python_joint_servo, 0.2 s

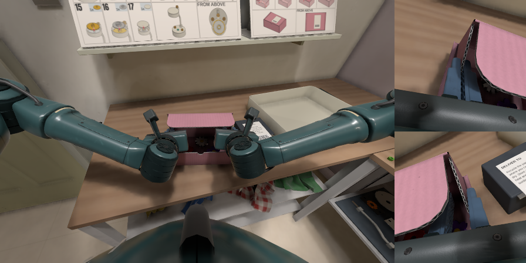R joints 94 33 -114 131 -164 91 115, 480 -108 132, 90 -3 -43, -6 -100 -6, 21. L joints 94 27 -113 130 -160 98 119, 469 88 133, 89 7 -44, 11 -99 7, 2. Torso joints 295. Base. Head 0 43. Camera 112 0 468, 73 0 -68, 0 -100 0
right.servo_j([1.647, 0.584, -1.991, 2.294, -2.865, 1.594, 2.014])
right.gripper.move(0.021)
left.servo_j([1.645, 0.474, -1.971, 2.275, -2.794, 1.702, 2.077])
left.gripper.move(0.002)
torso.move(0.295)
base.move(0.000, 0.000, 0.000)
head.move(-0.002, 0.750)

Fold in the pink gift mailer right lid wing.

right.servo_j([1.657, 0.598, -1.945, 2.319, -2.740, 1.582, 1.982])
right.gripper.move(0.020)
left.servo_j([1.644, 0.475, -1.973, 2.276, -2.799, 1.700, 2.079])
left.gripper.move(0.003)
